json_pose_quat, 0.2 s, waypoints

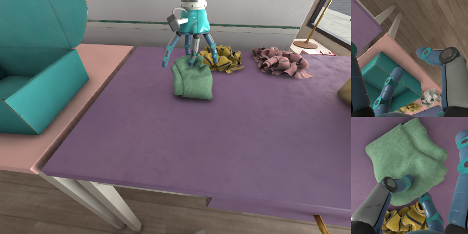R 542 -198 887, -11 2 -99, 99 -11 -11, 2, tips 0 0 122, 75 0 122, 0 15 121, -75 0 122. L 267 266 1102, 1 1 -100, -94 33 -1, 30, tips 0 22 123, 95 0 110, 0 -21 123, -93 0 111. Base. Head -18 45. Camera 154 -25 1086, 67 -22 -71, -31 -95 0
{"right": {"position": [0.542, -0.198, 0.887], "rotation": [0.044, -0.744, -0.666, 0.033], "gripper": 0.002, "thumb": [0.000, 0.000, 0.122], "index": [0.075, 0.000, 0.122], "middle": [0.000, 0.015, 0.121], "ring": [-0.075, 0.000, 0.122]}, "left": {"position": [0.267, 0.266, 1.102], "rotation": [0.008, -0.579, 0.815, 0.000], "gripper": 0.030, "thumb": [0.000, 0.022, 0.123], "index": [0.095, 0.000, 0.110], "middle": [0.000, -0.021, 0.123], "ring": [-0.093, 0.000, 0.111]}, "base": [0.000, 0.000, 0.000], "head": [-0.314, 0.786]}

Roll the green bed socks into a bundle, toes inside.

{"right": {"position": [0.552, -0.200, 0.877], "rotation": [0.048, -0.735, -0.676, 0.036], "gripper": 0.000, "thumb": [0.000, 0.022, 0.104], "index": [0.076, 0.000, 0.122], "middle": [0.000, -0.016, 0.099]}, "left": {"index": [0.097, 0.000, 0.108], "ring": [-0.096, 0.000, 0.108]}, "head": [-0.315, 0.784]}
